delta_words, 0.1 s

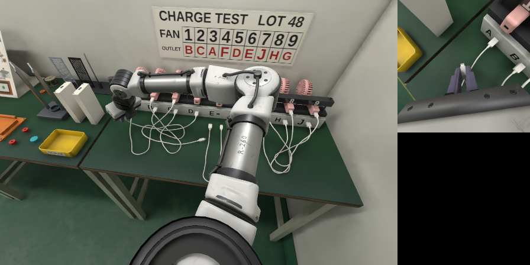R -295 486 504, -37 88 30, 63 0 78, 11. Base. Camera 1338, 0 75 66, 100 0 0

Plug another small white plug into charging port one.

R up 9 away 19 tipaway 1 cw 18 close 11 B500500500
